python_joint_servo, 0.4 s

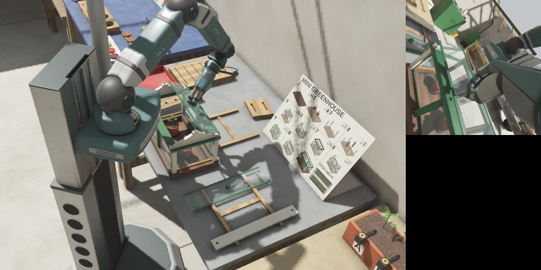R joints -64 53 89 95 163, 226 329 211, -31 -24 -92, -20 -93 31, 7, tips 16 34 124, 21 56 125, 4 56 126. Torso joints 768. Base. Camera 521 -921 1233, -15 72 -68, 97 24 5
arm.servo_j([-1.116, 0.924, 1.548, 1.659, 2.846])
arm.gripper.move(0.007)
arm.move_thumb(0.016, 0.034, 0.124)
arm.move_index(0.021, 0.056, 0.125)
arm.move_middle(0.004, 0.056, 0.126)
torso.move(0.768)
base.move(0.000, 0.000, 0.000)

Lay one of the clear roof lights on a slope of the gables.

arm.servo_j([-1.117, 0.941, 1.550, 1.645, 2.825])
arm.gripper.move(0.000)
arm.move_thumb(0.015, 0.046, 0.120)
arm.move_index(0.021, 0.049, 0.123)
arm.move_middle(0.005, 0.051, 0.124)
